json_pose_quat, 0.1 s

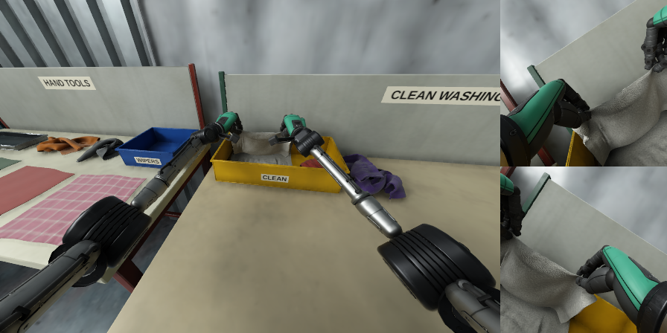R 835 -60 974, 73 18 -66, 66 7 74, 0, tips 16 38 125, 21 54 127, 4 52 126, -13 47 121, -28 49 109. L 850 123 974, 69 -29 -66, -64 19 -75, 0, tips 15 -36 125, 18 -52 126, 4 -50 126, -13 -47 122, -28 -49 110. Base. Head 6 24. Camera 178 9 1254, 81 9 -57, 10 -100 -2
{"right": {"position": [0.835, -0.060, 0.974], "rotation": [0.239, 0.593, 0.693, 0.333], "gripper": 0.000, "thumb": [0.016, 0.038, 0.125], "index": [0.021, 0.054, 0.127], "middle": [0.004, 0.052, 0.126], "ring": [-0.013, 0.047, 0.121], "little": [-0.028, 0.049, 0.109]}, "left": {"position": [0.850, 0.123, 0.974], "rotation": [0.217, -0.532, 0.740, -0.349], "gripper": 0.000, "thumb": [0.015, -0.036, 0.125], "index": [0.018, -0.052, 0.126], "middle": [0.004, -0.050, 0.126], "ring": [-0.013, -0.047, 0.122], "little": [-0.028, -0.049, 0.110]}, "base": [0.000, 0.000, 0.000], "head": [0.098, 0.421]}

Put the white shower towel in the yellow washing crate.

{"right": {"position": [0.819, -0.060, 0.966], "rotation": [0.205, 0.605, 0.709, 0.300], "thumb": [0.017, 0.060, 0.116], "index": [0.020, 0.038, 0.120], "middle": [0.005, 0.046, 0.123], "little": [-0.028, 0.050, 0.109]}, "left": {"position": [0.834, 0.123, 0.967], "rotation": [0.188, -0.547, 0.753, -0.314], "thumb": [0.018, -0.058, 0.116], "index": [0.019, -0.036, 0.120], "middle": [0.005, -0.042, 0.122], "little": [-0.028, -0.050, 0.110]}}
